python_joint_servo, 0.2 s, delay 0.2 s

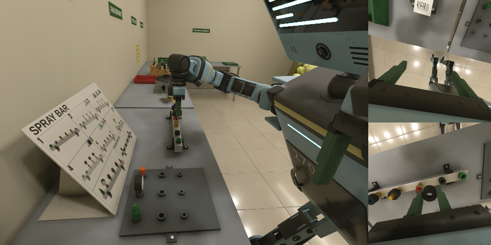R joints 116 70 -67 105 95 -110 -143, 461 -406 1001, -1 0 -100, 1 100 0, 32. L joints 153 56 -75 124 132 -112 79, 316 245 1147, 0 0 -100, 0 -100 0, 110. Torso joints 369. Base. Camera 521 351 1303, -11 -90 -42, -99 10 4
right.servo_j([2.032, 1.213, -1.166, 1.841, 1.657, -1.919, -2.493])
right.gripper.move(0.032)
left.servo_j([2.673, 0.980, -1.311, 2.161, 2.307, -1.958, 1.379])
left.gripper.move(0.110)
torso.move(0.369)
base.move(0.000, 0.000, 0.000)

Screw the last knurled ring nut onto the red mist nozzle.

right.servo_j([2.002, 1.259, -1.159, 1.780, 1.613, -1.903, -2.839])
right.gripper.move(0.024)
left.servo_j([2.674, 0.979, -1.311, 2.162, 2.308, -1.958, 1.379])
